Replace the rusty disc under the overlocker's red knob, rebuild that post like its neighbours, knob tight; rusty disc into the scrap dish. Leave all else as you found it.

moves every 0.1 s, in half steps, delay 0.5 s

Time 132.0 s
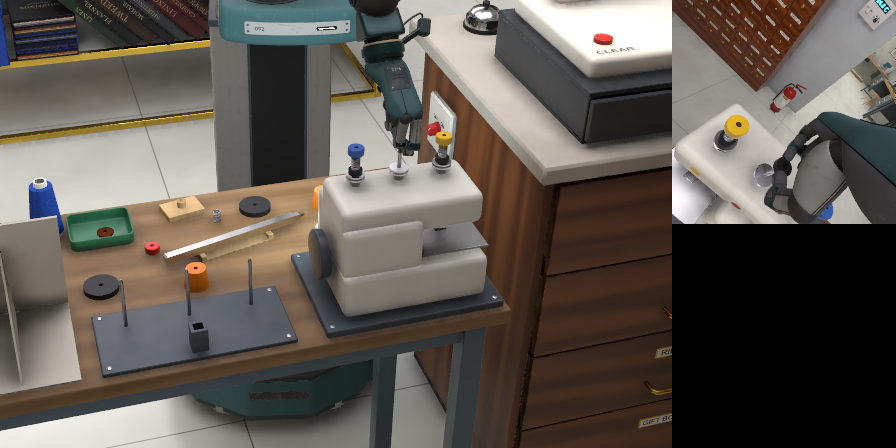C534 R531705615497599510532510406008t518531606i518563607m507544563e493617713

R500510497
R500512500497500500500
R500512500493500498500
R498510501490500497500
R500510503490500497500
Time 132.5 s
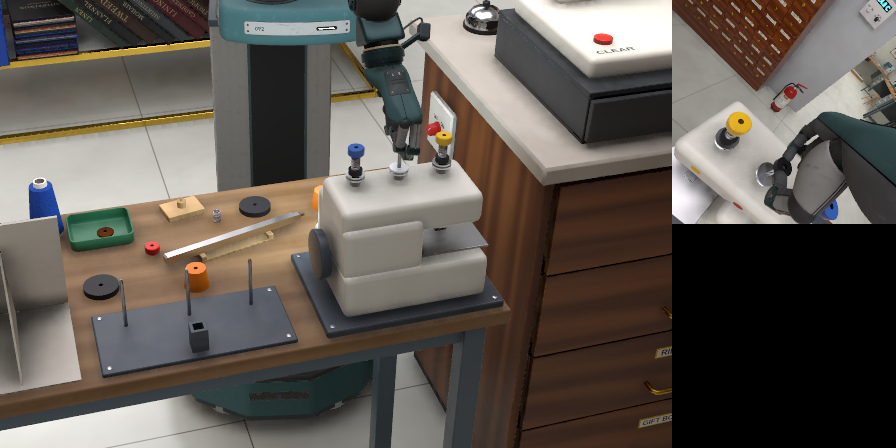C534 R531707615497599510532510406008t517531606i518563607m507544563e493617712

R498510501493500498500
R500508500493500498500
R500510500
R500510500497500500500
R498512501
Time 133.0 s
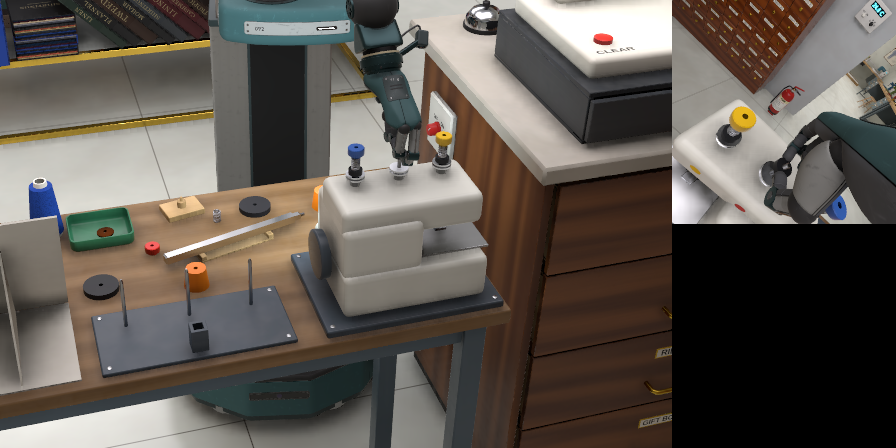C534 R531710615498600504533505406008t517531606i518563607m507544563e493616713

R498510501
R500508500
R500506500
hold
hold
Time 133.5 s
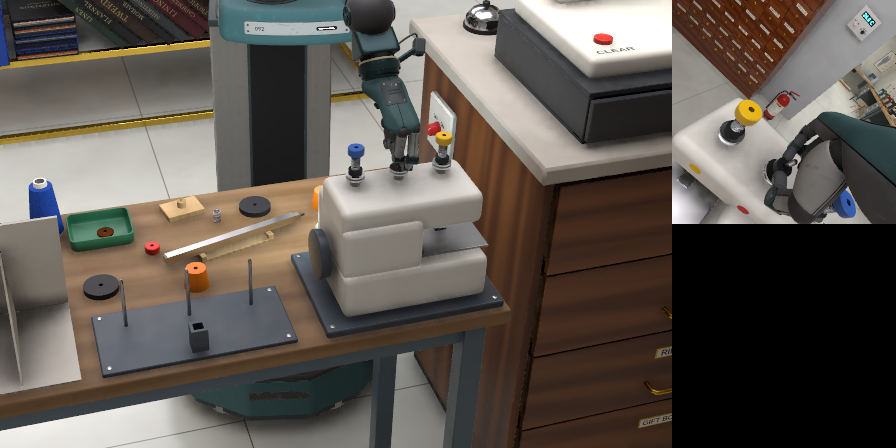C534 R531713615500600500533500406008t517531606i518563607m507544563e493617713

Rt500503499
Rt500501500i500499500
Rt500499500i500501500
Rt500496501i500503500
Rt500496501i500504500
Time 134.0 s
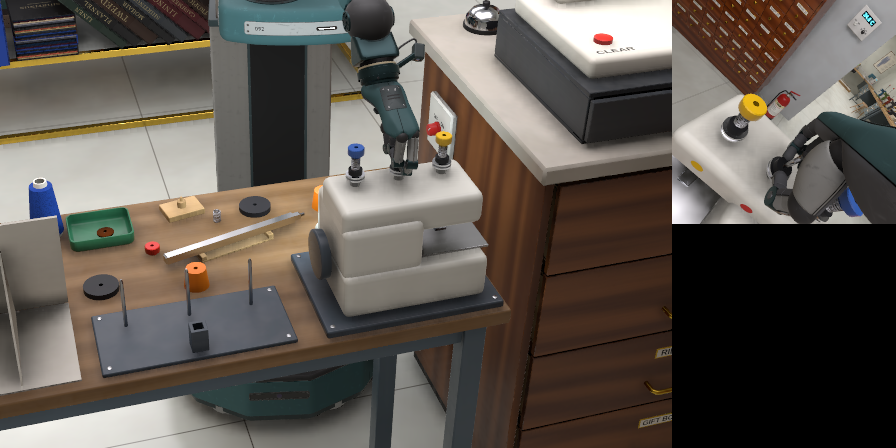C534 R531715615500600500533500406008t517531606i518563607m507544563e493617713

Rt500497500
hold
Rm500500502
Rm500499506
Rm500498507
Rm500499507
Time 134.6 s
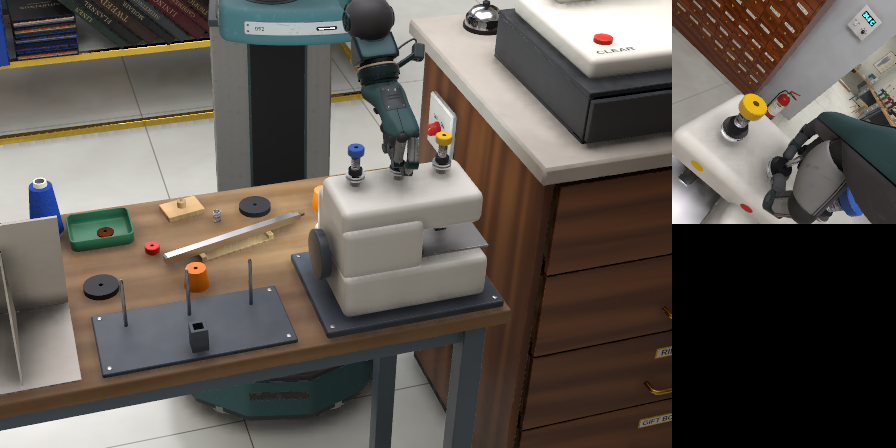C534 R531715615500600500533500406013t517527607i518567608m507544563e493617713

Rm500500505
Rm500501504
R500496500
R500482500
R500468500
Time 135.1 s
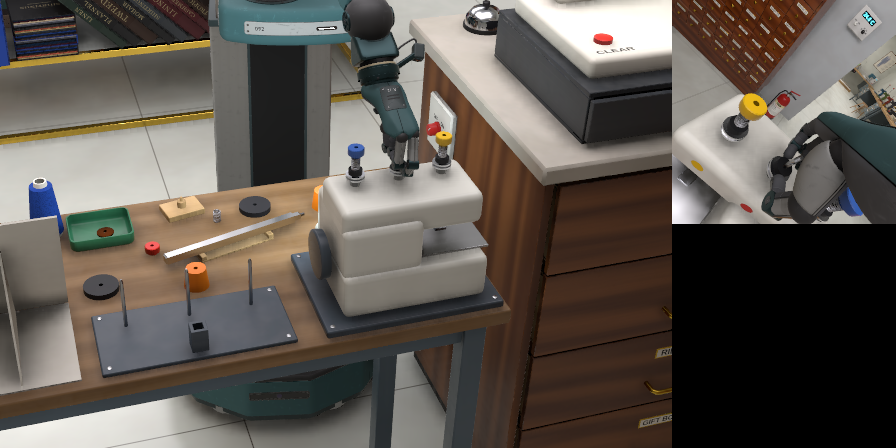C534 R531715615500600500533500406013t517527607i518568608m507543570e493617713

R500458500
R500454500
R500452500
R495452504
R471454514500504500500
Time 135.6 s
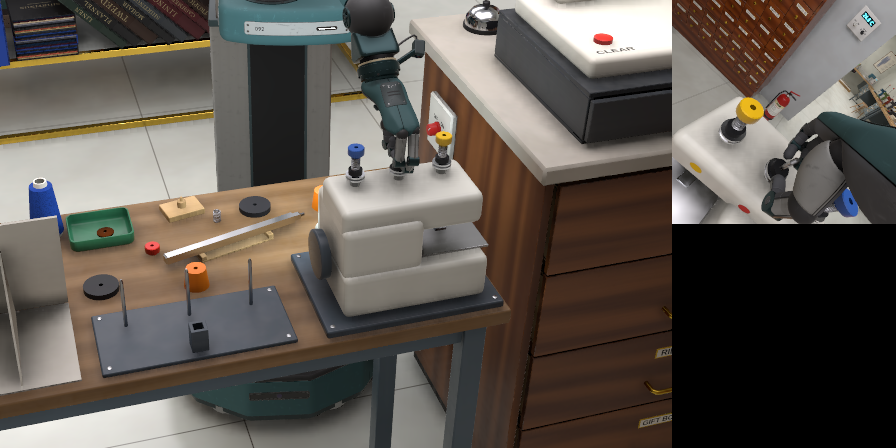C534 R531711615500600500533500406014t517527607i518568608m507544574e493616714

R443462530500508500500
R420480543500512500500
R408504547500514500500
R408526547501514502500
R409542546503514500500
